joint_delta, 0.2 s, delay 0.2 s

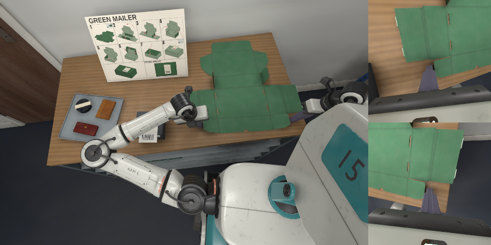R joints 106 56 -100 116 -74 76 -131, 412 -175 17, 3 26 -96, 15 -95 -25, 0. L joints 117 77 -108 133 -77 77 -115, 346 239 17, 11 -24 -96, 16 -95 26, 0. Torso joints 193. Base. Camera 46 234 819, 35 9 -93, 11 -99 -5

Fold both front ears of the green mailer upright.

R475533531486577453448500 L490547519494558438448500 B500500500
